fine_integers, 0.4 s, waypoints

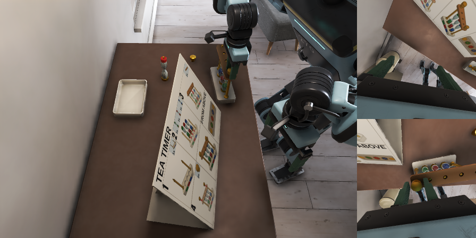R 459 0 153, 0 0 -100, -20 -98 0, 36. L 494 337 208, 0 0 -100, 0 -100 0, 110. Base. Camera 847 589 809, -19 -56 -80, -94 33 -1
45928,37,15276,31241,-3125,60,3575,49420,33725,20756,31416,12,-7,11000,0,0,0

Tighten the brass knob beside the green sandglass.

45931,49,15214,29570,10607,69,3575,49422,33725,20748,31416,13,-10,11000,0,6,2
